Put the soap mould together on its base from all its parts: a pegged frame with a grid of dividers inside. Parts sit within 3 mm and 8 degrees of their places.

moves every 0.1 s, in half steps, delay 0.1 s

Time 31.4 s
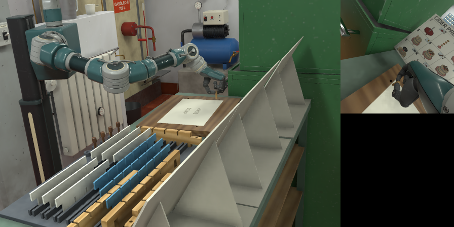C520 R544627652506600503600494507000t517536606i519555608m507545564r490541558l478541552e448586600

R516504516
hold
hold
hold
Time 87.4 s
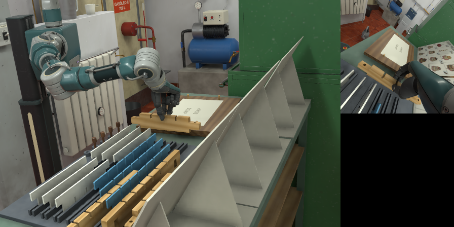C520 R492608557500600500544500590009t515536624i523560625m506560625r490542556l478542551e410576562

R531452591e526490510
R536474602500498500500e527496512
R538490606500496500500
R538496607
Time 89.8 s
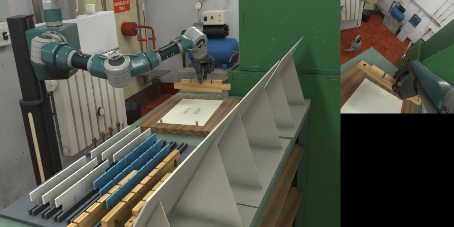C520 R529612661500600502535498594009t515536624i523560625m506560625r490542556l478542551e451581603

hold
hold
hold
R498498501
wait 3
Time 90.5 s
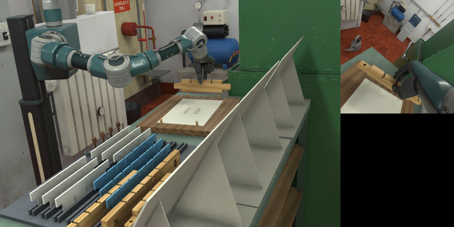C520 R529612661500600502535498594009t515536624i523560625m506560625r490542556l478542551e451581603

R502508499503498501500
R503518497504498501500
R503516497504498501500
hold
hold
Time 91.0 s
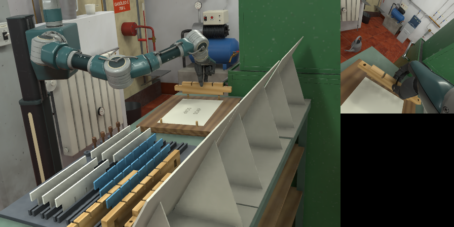C520 R530615660499600504534496594009t515536624i523560625m506560625r490542556l478542551e451583603

Rm499487494r500501500
R497498503
hold
hold
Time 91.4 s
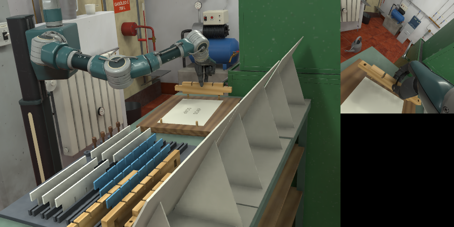C520 R530615660500600504534496594009t515536624i523560625m505560625r490543556l478542551e451583604

R499498503
R499500503
R499504503
R499508503
R497508503
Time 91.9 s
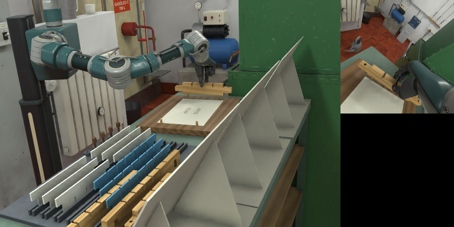C520 R530616660500600504534496594009t515536624i523560625m505560625r490543556l478542551e451583604

R497508503
R497508503
R499510503
R499510503
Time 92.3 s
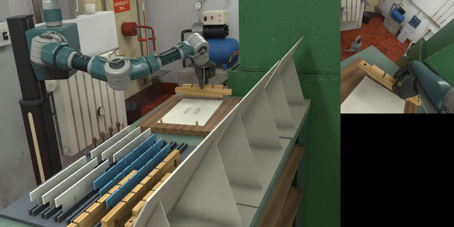C520 R530618660500600504534496594009t515536624i523560625m505560625r490543556l478542551e451584604

R499510503
R497508503
R497508503t502524491
R496508501
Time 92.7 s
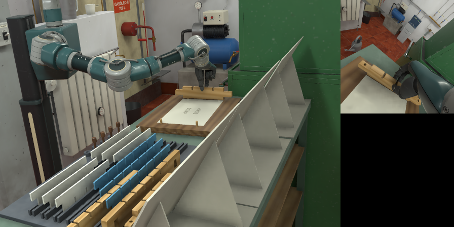C520 R530620660499600504534496594009t515536624i523560625m505560625r490543556l478542551e451585604

R498506501
hold
hold
R499498503
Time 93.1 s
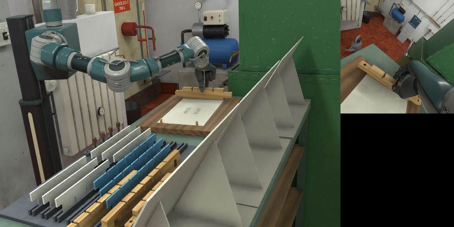C520 R530621660500600504534496594009t515536624i523560625m505560625r490543556l478542551e450586604

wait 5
Rt501513496i499493498m500494497
Rt500501500i500499500m500499500
Rt500499500i500501500m500501500
Rt500499500i500502500m500502500
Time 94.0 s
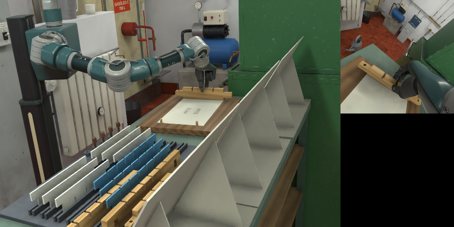C520 R530620660500600504534496594011t514534625i523561625m505560625r490543556l478542551e451586604

Rt500499500i500502500m500502500
Rt500498500i500503500m500503500
Rt500497500
Rt500496500r500499501l500499501
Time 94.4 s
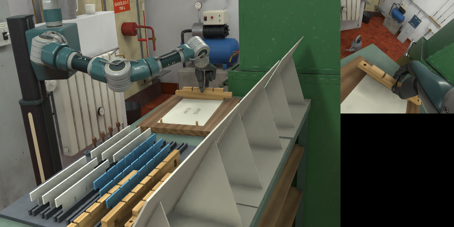C520 R530621660500600504534496594016t514532625i523564625m505563625r490543556l478542551e451586604

Rm501500500r500500503
Rt501498500m501500500r500499504l501498505
Rr500497504l501499504
Rr500498506l501498504
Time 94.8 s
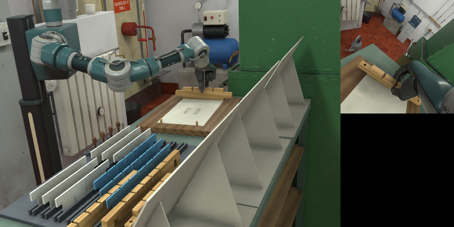C520 R530621660500600504534496594020t515529625i523565625m506564625r490542559l478540554e451586604

R497484503m500501500l501498503
R497458503l501499503
R495436485498506501500r500500502
R489432453499518503500r500500502
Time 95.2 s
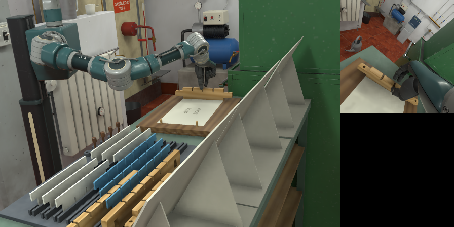C520 R530615660500600504534496594021t515529625i523565625m506565625r490540564l479538558e451584604

R485444419498528501500l500501501
R480466397500534500500
R479484389500536500500e449496424
R479496389498536501500
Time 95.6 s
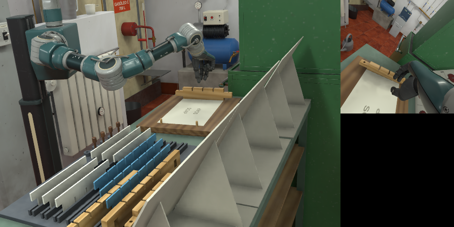C520 R528606643500600504552497585021t515529625i523565625m506565625r490540566l479539559e446581593

R479498389498536501500
R478498390498538501500
R479498387498538501500
R478498390499538503500
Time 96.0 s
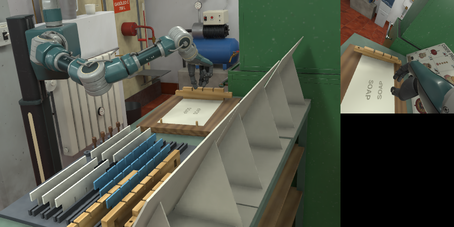C520 R524606619500600503573498568021t515529625i523565625m506565625r490540566l479539559e434581579

R479498389498538501500
R479498389498536501500e450488461
R479498389498536501500
R478498390498538501500
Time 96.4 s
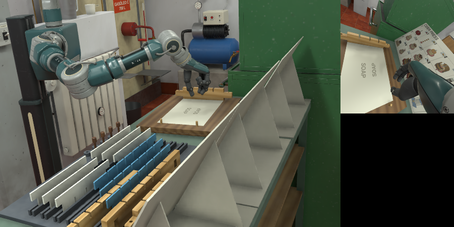C520 R520606596500600503588499547021t515529625i523565625m506565625r490540566l479539559e423579570

R478498390498538501500
R477498388498538501500
R479496389498536501500
R479498389498536501500
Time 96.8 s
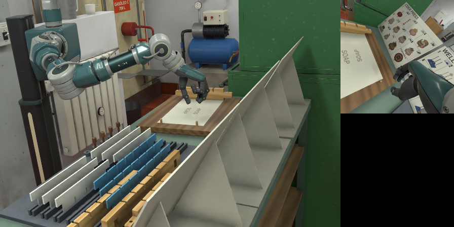C520 R516605572500600502598499522021t515529625i523565625m506565625r490540566l479539559e414578565

R479498389498538501500
R478498390498538501500e482486491
R478498392498538501500e492486494
R478498390498538501500e499488498
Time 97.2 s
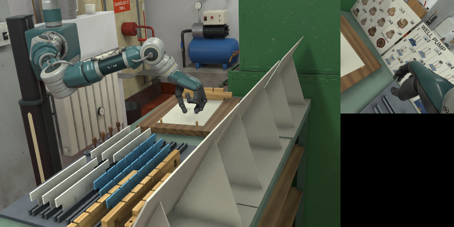C520 R513605549500600501600500496021t515529625i523565625m506565625r490540566l479539559e410576562

R481498401498534501500e505490503
R485498421498526501500
R489498451498518501500
R494498481
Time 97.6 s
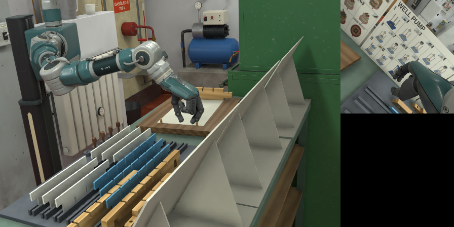C520 R510606529499600501597501474021t515529625i523565625m506565625r490540566l479539559e410573562

hold
hold
hold
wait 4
B501498499
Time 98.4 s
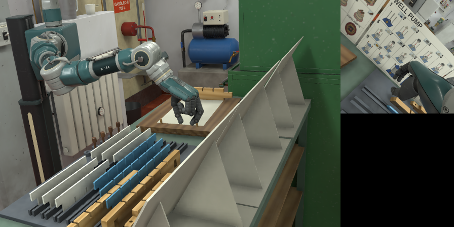C520 R509605528500600501596501472021t515529625i523565625m506565625r490540566l479539559e410573562

B503492495
B505483490
B508474484
B510466479
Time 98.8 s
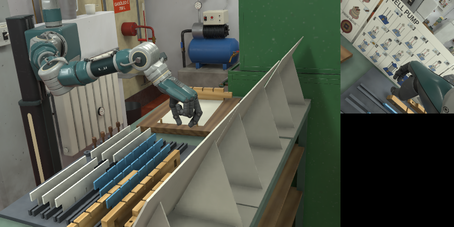C520 R508605521500600500596501471021t515529625i523565625m506565625r490540566l479539559e410573559

B512460476
B513456474
B513455473
B513456473
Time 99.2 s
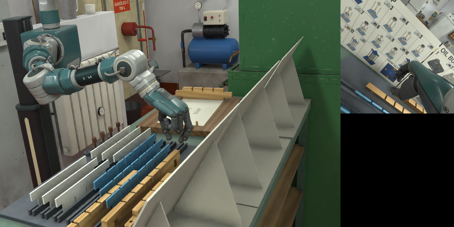C520 R499606494500600501593501464021t515529625i523565625m506565625r490540566l479539559e404573540

B512458475
B511463477
B509469481
B507477486
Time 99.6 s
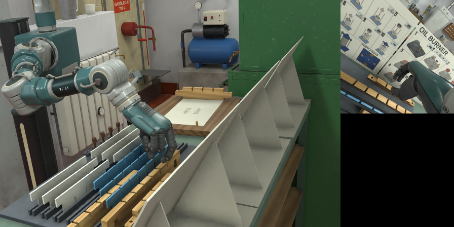C520 R490606471500600501591501458021t515529625i523565625m506565625r490540566l479539559e397573520

B504485491
hold
hold
hold
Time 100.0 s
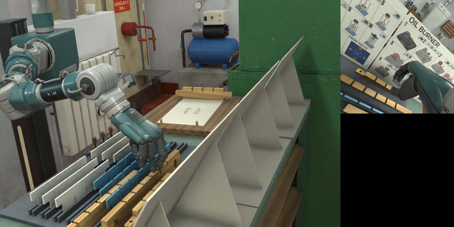C520 R484605460500600501590501455021t515529625i523565625m506565625r490540566l479539559e393573512

hold
hold
hold
hold
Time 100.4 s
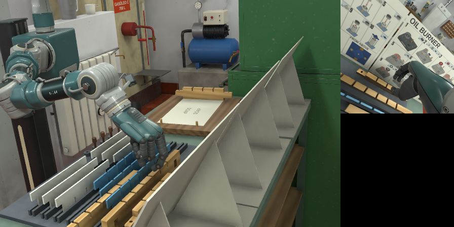C520 R485605461500600501590501456021t515529625i523565625m506565625r490540566l479539559e393573512

hold
R501518504499500498500
R505538503499498496500
R505550503
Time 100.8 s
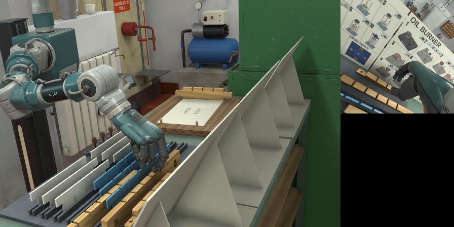C520 R485608461500600501590500456021t515529625i523565625m506565625r490540566l479539559e393573512

R501544504
R499526504
hold
hold
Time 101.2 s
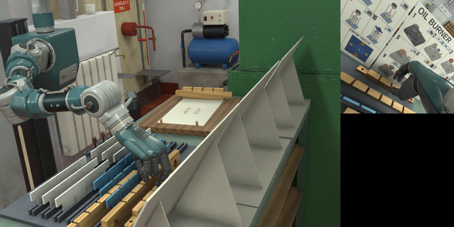C520 R486615461501600500590499456021t515529625i523565625m506565625r490540566l479539559e392577512

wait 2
R497514503
R497530503498500501500
R497538503
R499534504
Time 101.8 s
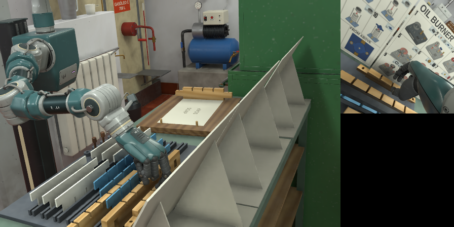C520 R486619461501600500590499456021t515529625i523565625m506565625r490540566l479539559e392578513

R499520504
hold
R497498503
Rt500503500i501498500m500498500
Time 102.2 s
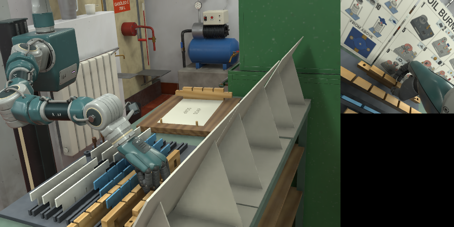C520 R486624461501600500590499456021t515529625i523565625m506565625r490540566l479539559e392580513

Rt500506500i501495500m500495500
hold
Rt500505500i500495500m500495500
Rt500501500i499499500m501500500
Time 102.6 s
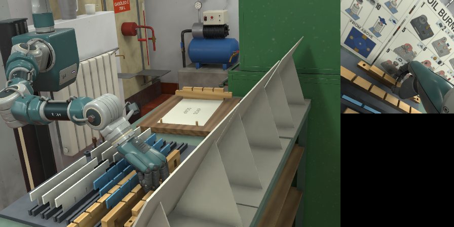C520 R485624461501600500590499456014t515533625i524562625m506562625r490540566l479539559e392580513

Rt501511496i499495498m500496498r500500499
Rt502522491i498490496m500491495r500500497l500500498
Rt503529487i498486494m499487493
Rt503526489m499487494r500500497l501500497
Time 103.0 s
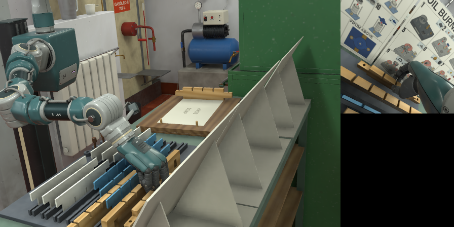C520 R485624461501600500590499456010t515535624i524560625m506561625r490540565l479539559e392580513

Ri497486495r500500497
Rl501501498
Rr500500497l500500498
hold
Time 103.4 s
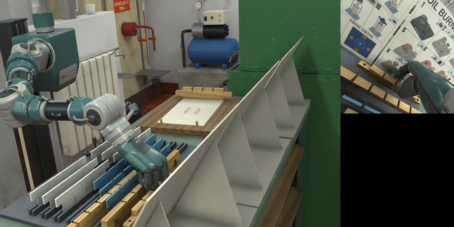C520 R486624461501600500590499456009t515536624i523560625m506560625r490540562l479539556e392580513

Rr500501497l500500498
hold
hold
Rr500501498l500501498
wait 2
R499468504r500501499l500501499
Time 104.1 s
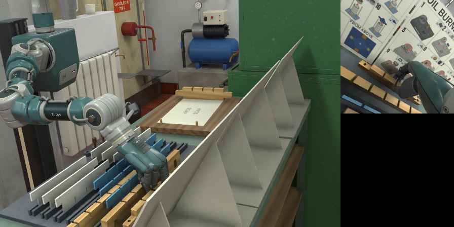C520 R486624461501600500590499456009t515536624i523560625m506560625r490541557l478541552e392580513

R499438504
R497406505
R498396513500496500500
R503402541500486500500
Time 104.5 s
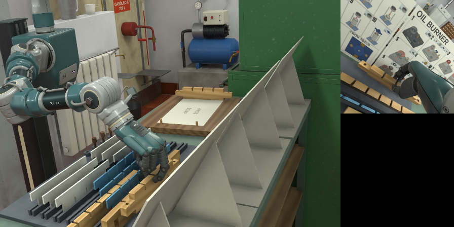C520 R486610461501600500590499456009t515536624i523560625m506560625r490542556l478542551e392576512

R510424572500474500500e497476497
R511452595500466500500
R512474603500462500500
R513490607500460500500
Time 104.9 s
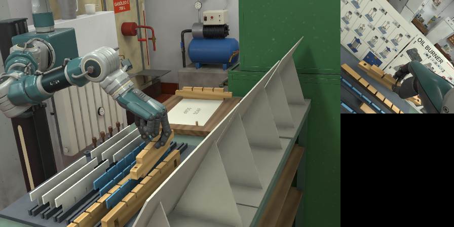C520 R487597473501600499596499471009t515536624i523560625m506560625r490542556l478542551e391572512

R516496608500460500500
R516498610500460500500
R514500611501460502500
R514500611500460500500
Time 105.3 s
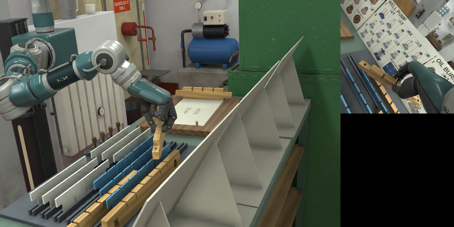C520 R490596497501600499600499502009t515536624i523560625m506560625r490542556l478542551e389573511

R514500611500460500500e520506504
R514498609500460500500e523504505
R516496608500460500500e530504507
R516498610500460500500
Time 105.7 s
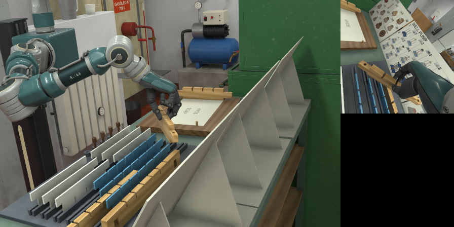C520 R493597520501600499595499530009t515536624i523560625m506560625r490542556l478542551e392575512

R514498611500460500500
R514498609500460500500
R514500609501460502500
R514498609500460500500
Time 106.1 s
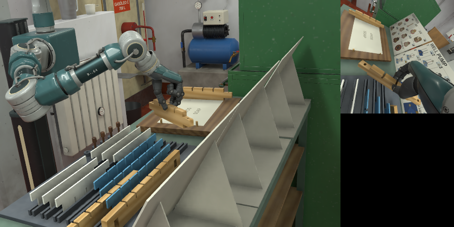C520 R496597539501600499585499552009t515536624i523560625m506560625r490542556l478542551e400577515

R514498611500460500500
R514498609500460500500e557504528
R514500609500460500500e560500531
R514504609500460500500
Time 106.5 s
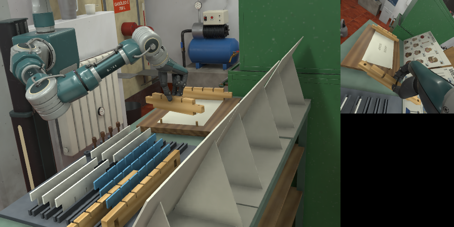C520 R499597564501600499564500576009t515536624i523560625m506560625r490542556l478542551e412578520

R515512606500460500500
R513534601500464500500
R511556587500470500500
R505566555500480500500
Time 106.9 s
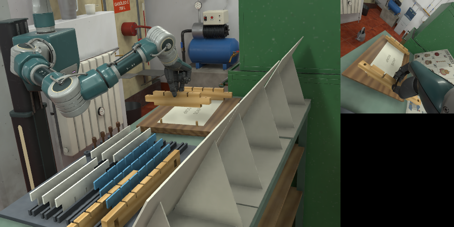C520 R502602585502600499542500591009t515536624i523560625m506560625r490542556l478542551e424580528

R502558525
R498536507t502525489r499501499
R499514503500500500500
R499500503
